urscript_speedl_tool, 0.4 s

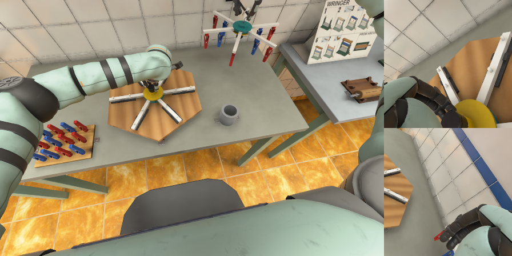R 156 235 510, 0 100 0, -71 0 70, 26, tips 13 20 105, 18 59 105, 3 59 105. L -151 464 433, 0 100 0, 72 0 -69, 25, tips 14 -21 104, 18 -58 105, 3 -59 105. Base. Camera 586, 1 88 47, 100 -2 0

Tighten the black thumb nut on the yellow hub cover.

speedl(in_tool([0.001, 0.000, 0.000, 0.00, 0.00, 0.00]), a=5) # right
rq_move(173) # right
set_thumb([0.000, 0.000, 0.000]) # right
set_index([0.000, 0.000, 0.000]) # right
set_middle([0.000, 0.000, 0.000]) # right
speedl(in_tool([-0.004, 0.005, 0.001, -0.03, -0.01, 2.04]), a=5) # left
rq_move(226) # left
set_thumb([-0.002, -0.008, -0.002]) # left
set_index([0.000, 0.007, 0.000]) # left
set_middle([0.000, 0.003, -0.001]) # left
set_base([0.000, 0.000, 0.000])
